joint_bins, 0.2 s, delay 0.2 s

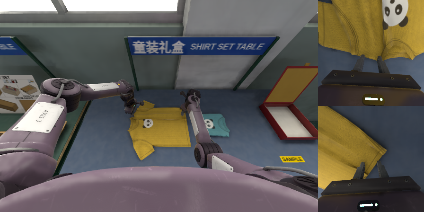R joints 25 -5 1 63 19 -89 -54, 567 -198 31, -3 8 -100, 59 -80 -8, 36. L joints 80 21 -122 59 -54 9 30, 562 198 33, 0 0 -100, -97 23 0, 38. Torso joints 860. Base. Head 0 54. Camera 130 1 741, 58 0 -82, 0 -100 0

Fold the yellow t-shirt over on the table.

129 125 134 126 138 131 142 84 128 128 126 128 129 129 122 88 128 128 128 128 128 128
